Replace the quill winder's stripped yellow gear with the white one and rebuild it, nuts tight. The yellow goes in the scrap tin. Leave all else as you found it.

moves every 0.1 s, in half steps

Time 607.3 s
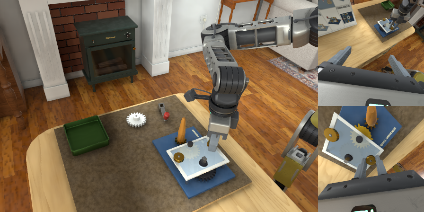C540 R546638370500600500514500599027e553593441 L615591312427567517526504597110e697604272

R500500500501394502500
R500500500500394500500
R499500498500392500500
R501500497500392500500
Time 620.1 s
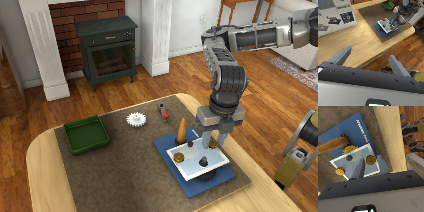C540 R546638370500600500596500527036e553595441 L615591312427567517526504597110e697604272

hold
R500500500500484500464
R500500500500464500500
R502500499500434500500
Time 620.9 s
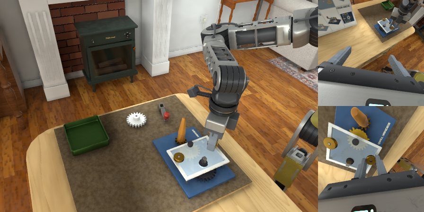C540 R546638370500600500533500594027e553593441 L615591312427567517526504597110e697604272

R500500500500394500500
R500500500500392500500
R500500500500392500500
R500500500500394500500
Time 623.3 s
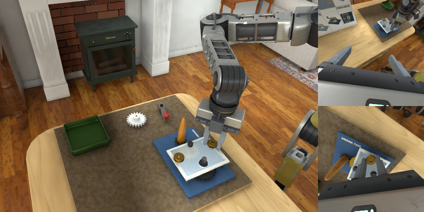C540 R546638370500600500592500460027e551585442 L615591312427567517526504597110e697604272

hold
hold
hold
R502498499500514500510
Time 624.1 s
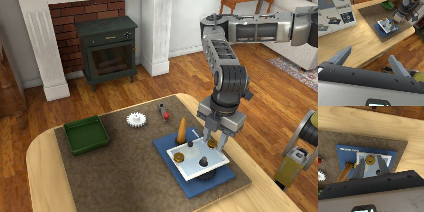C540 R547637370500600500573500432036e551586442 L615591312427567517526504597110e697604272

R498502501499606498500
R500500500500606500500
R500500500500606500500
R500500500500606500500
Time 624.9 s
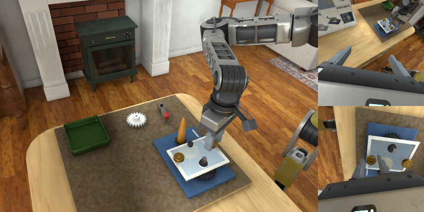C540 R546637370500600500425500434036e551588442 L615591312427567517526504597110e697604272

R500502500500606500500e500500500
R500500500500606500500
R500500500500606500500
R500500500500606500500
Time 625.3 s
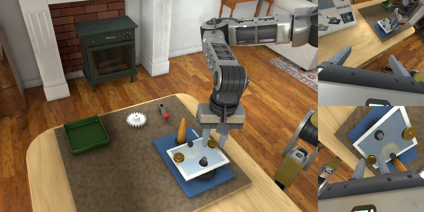C540 R546638370500600500400500497036e551589442 L615591312427567517526504597110e697604272

R500500500500606500500
R500500500500606500500
R500500500500604500500
R500500500500604500500
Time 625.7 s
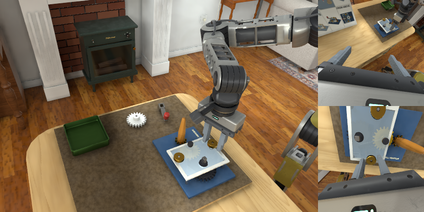C540 R546637370500600500434500575036e552590441 L615591312427567517526504597110e697604272

R500500500500606500500
R500500500500606500500
R500502500500606500500
R500502500500606500500
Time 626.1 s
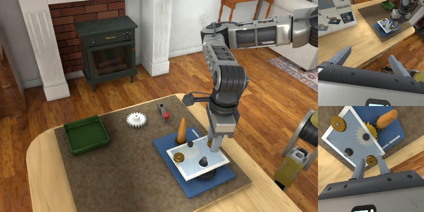C540 R546638370500600500507500600036e552592441 L615591312427567517526504597110e697604272

R500500500500606500500
R500498500500606500500
R502500499500604500500e500502500
R500500500500604500500
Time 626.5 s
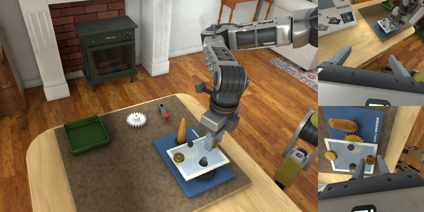C540 R547638370500600500576500566036e553593441 L615591312427567517526504597110e697604272

R498500501500598500500
R500502500500562500500
R500500500500524500500
hold
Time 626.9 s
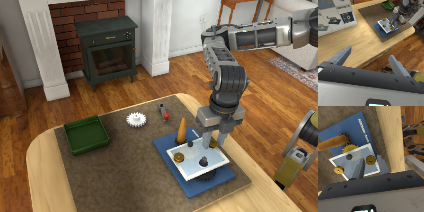C540 R546638370500600500594500533036e553594441 L615591312427567517526504597110e697604272

R500500500
R500500500500496500464
R500500500500484500500
R502500499500466500500
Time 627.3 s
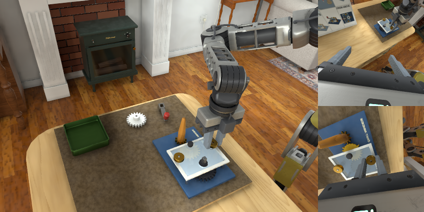C540 R546638370500600500592500540027e553594441 L615591312427567517526504597110e697604272

R502500499500436500500
R502500499500408500500
R502500499500396500500
R500500500500394500500
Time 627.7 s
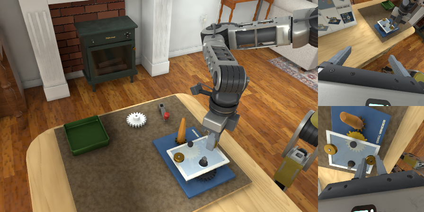C540 R546638370500600500547500588027e553593441 L615591312427567517526504597110e697604272

R500500500500394500500
R500500500500394500500
R500500500500394500500
R502500499500394500500
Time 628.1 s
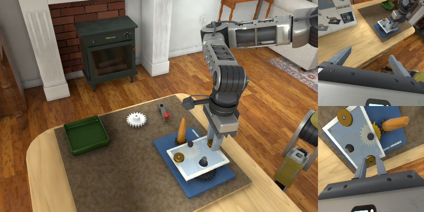C540 R546638370500600500471500596027e552591442 L615591312427567517526504597110e697604272

R502500499500394500500
R502500499500394500500
R501500497500394500500
R501500497500394500500
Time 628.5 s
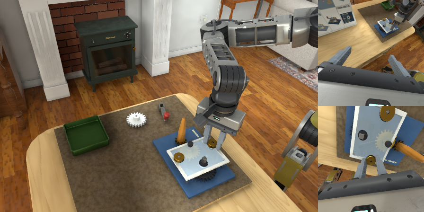C540 R546638370500600500412500547027e552590442 L615591312427567517526504597110e697604272

R501500497498394501500
R501500497498394501500
R501500497500394500500
R501500497500394500500
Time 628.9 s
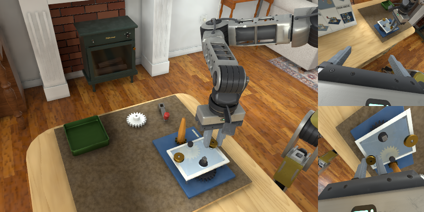C540 R546638370500600501404500470027e551589442 L615591312427567517526504597110e697604272

R501500497498394501500
R501500497498394501500
R502500499500394500500
R502500499500394500500
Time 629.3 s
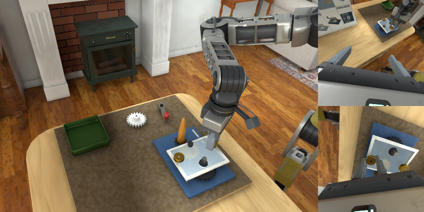C540 R546638370500600500453500412027e551588442 L615591312427567517526504597110e697604272

R502500499500394500500
R502500499500394500500
R502500499500394500500
R502500499500394500500e497488499
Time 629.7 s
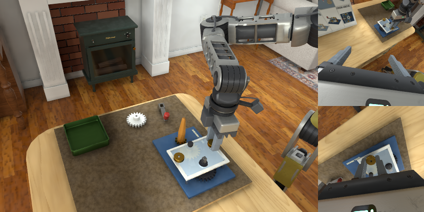C540 R546638370500600500530500405027e551587442 L615591312427567517526504597110e697604272

R502500499500394500500
R502500499500396500500
R502498499500396500500
R502498499500402500500
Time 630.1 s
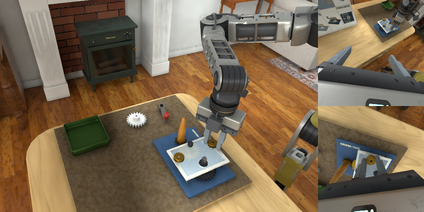C540 R546637370499600500583500445027e551585442 L615591312427567517526504597110e697604272

R502496499499438498500
R500494500499476498500
R500494500500496500500
hold
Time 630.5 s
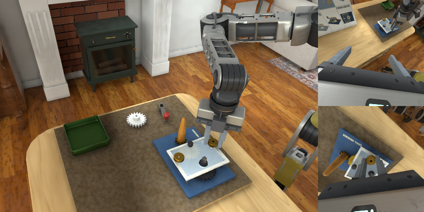C540 R546637370500600500596500470027e551585442 L615591312427567517526504597110e697604272

hold
hold
R500486500
R499476498500502500500
R494476489500512500500
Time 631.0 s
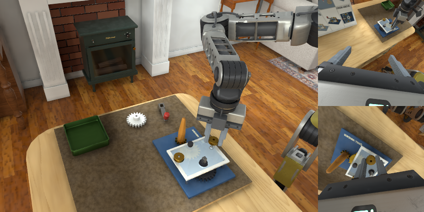C540 R546635370500600500595500470027e550584442 L615591312427567517526504597110e697604272

R485482480502524499500
R472486480502532499500
R463488484500536500500
R460492492498540501500
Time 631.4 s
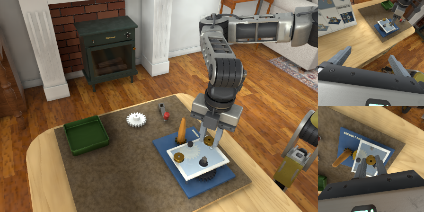C540 R541631366500600500586500450027e549584437 L615591312427567517526504597110e697604272

R457496497498540501500
R455500504500538500500
R454502507500538500500
R456502508501538502500
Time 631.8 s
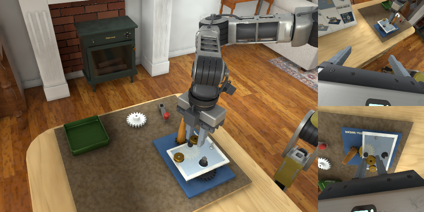C540 R531631367501600500568499427027e549584436 L615591312427567517526504597110e697604272

R457502510501538502500
R458504512500538500500
R456504514500538500500
R458506514500538500500
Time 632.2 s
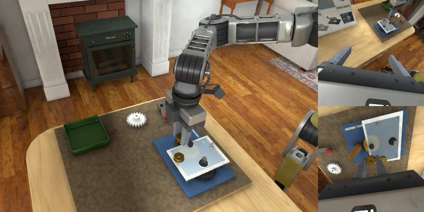C540 R523631369500600500548500412027e549584436 L615591312427567517526504597110e697604272

R458506514501538502500
R459508515501538502500
R459508515500538500500
R459510515500538500500
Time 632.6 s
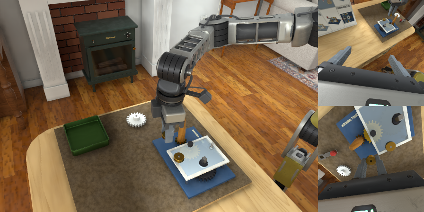C540 R514633372500600500520500402027e548584435 L615591312427567517526504597110e697604272

R461510515500538500500
R461510517498538501500
R461512517499538503500
R462514519501538502500
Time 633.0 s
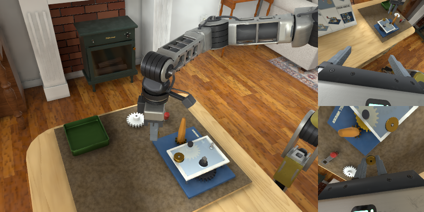C540 R505635376500600500488500401027e548585434 L615591312427567517526504597110e697604272

R461516517500538500500
R461518517500538500500
R464520518500538500500
R467522515500538500500
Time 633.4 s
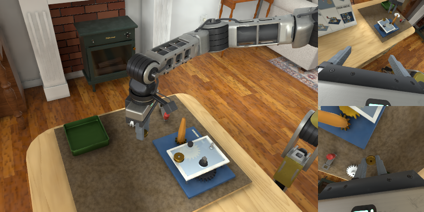C540 R497639380500600500463500407027e548586431 L615591312427567517526504597110e697604272

R471526514500538500500
R478528511501534502500
R485526507501526502500
R495524504500514500500
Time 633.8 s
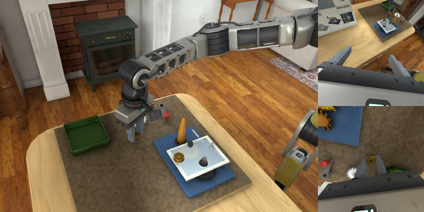C540 R492645383500600500439500421027e548587428 L615591312427567517526504597110e697604272

R498522501500506500500
R500516500
R500508500
hold
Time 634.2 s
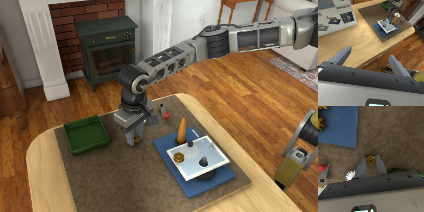C540 R491649383500600500437500423027e548589427 L615591312427567517526504597110e697604272

hold
R500500500500500500516
hold
hold
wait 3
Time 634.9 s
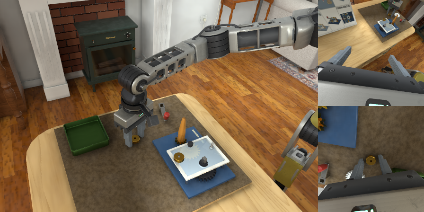C540 R491649383500600500437500423043e548589427 L615591312427567517526504597110e697604272

R500500500500502500500
R500500500500522500500
R500500500500546500500
R502500499500572500500
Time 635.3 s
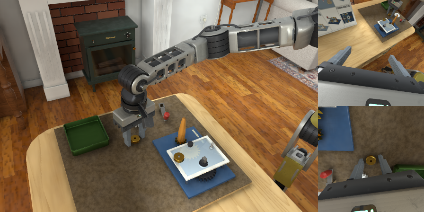C540 R491649383500600500425500434043e548589427 L615591312427567517526504597110e697604272

R502500499500590500500
R500500500500596500500
R500502500500598500500
R500502500500600500500
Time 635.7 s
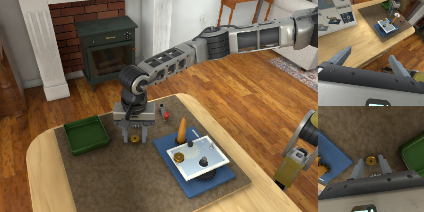C540 R492649383500600500400500507043e548590427 L615591312427567517526504597110e697604272

R500498500500592500500
R500492500500558500500
R500486500
R498476501
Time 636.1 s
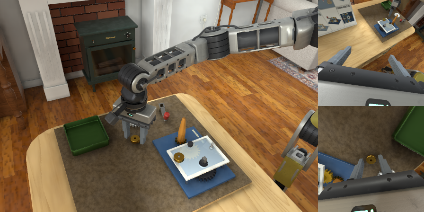C540 R492647383500600500409500541043e548590427 L615591312427567517526504597110e697604272

R500468500500502500500
R508466493500512500500
R517470486500524500500
R525474479500532500500
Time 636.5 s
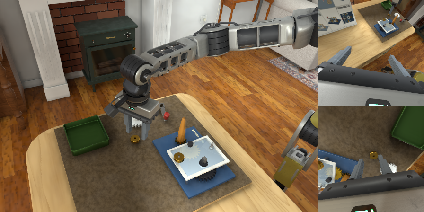C540 R494640381500600500415500552043e548588428 L615591312427567517526504597110e697604272

R530478476500534500500
R532482475499534498500
R534484474499536498500
R535486472500536500500
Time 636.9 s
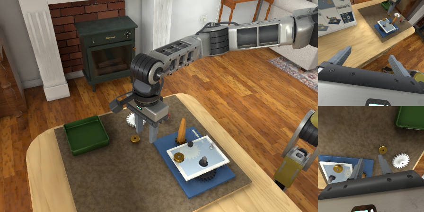C540 R501636375500600500431500572043e548588429 L615591312427567517526504597110e697604272

R535488472500534500500
R535490472500534500500
R535490472500536500500
R537490471499536498500
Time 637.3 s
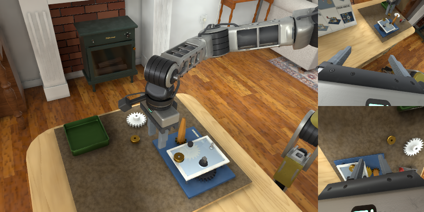C540 R508633369499600500452500588043e548589428 L615591312427567517526504597110e697604272

R537492471499534498500
R537494471500534500500
R535494472500536500500
R535496472500536500500
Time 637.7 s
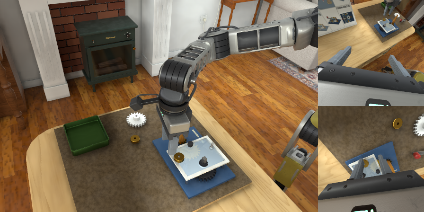C540 R516632363500600500477500597043e548590426 L615591312427567517526504597110e697604272

R535498472500534500500
R530502476499528498500
R522504482499522498500
R513506489500514500500
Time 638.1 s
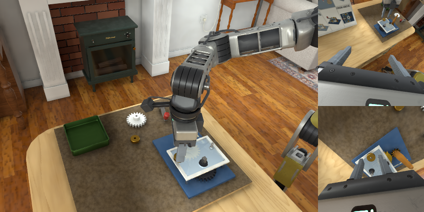C540 R522633358500600500496500600043e549592423 L615591312427567517526504597110e697604272

R506506494500508500500
hold
hold
R500500500500500500500
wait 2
R499510503
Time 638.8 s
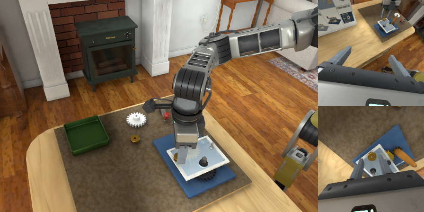C540 R522633357500600500499500600043e549592423 L615591312427567517526504597110e697604272

R499522504
R500526506
R501524502
R500514500
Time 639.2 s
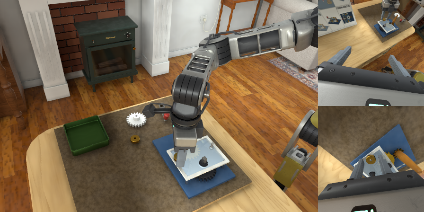C540 R522638358500600500499500600043e549594424 L615591312427567517526504597110e697604272

hold
R500500500
R500500500500500500460
R500500500500500500460
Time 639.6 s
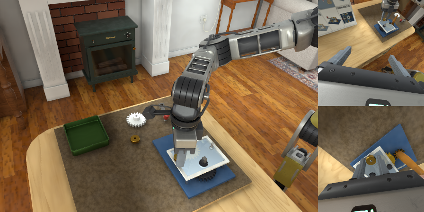C540 R522639358500600500499500600034e550594424 L615591312427567517526504597110e697604272

R500500500500500500466
hold
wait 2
R500500500500478500500
R500500500500454500500
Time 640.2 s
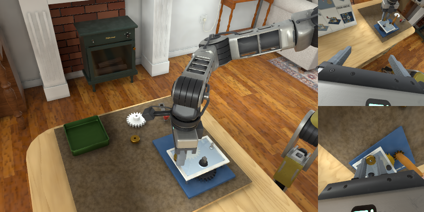C540 R522639358500600500488500599027e549594424 L615591312427567517526504597110e697604272

R500500500500426500500
R500500500500406500500
R500500500500398500500
R500500500500396500500
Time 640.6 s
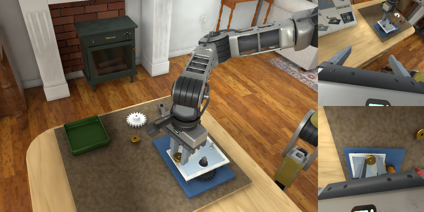C540 R522639358500600500428500569027e549592424 L615591312427567517526504597110e697604272

R500500500500394500500
R501500497500394500500
R501500497500396500500
R501500497500396500500
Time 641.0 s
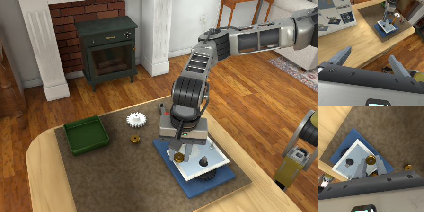C540 R522639358500600500400500498027e548590425 L615591312427567517526504597110e697604272

R502500499500394500500
R502500499500394500500
R502500499500394500500
R501500497500394500500
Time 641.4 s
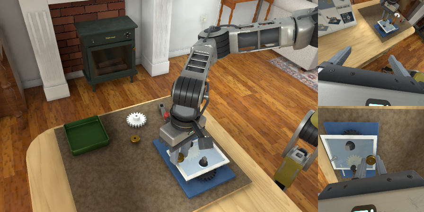C540 R522639358500600500431500428027e548588425 L615591312427567517526504597110e697604272

R502500499500396500500
R502500499500396500500
R502500499500394500500
R502500499500394500500
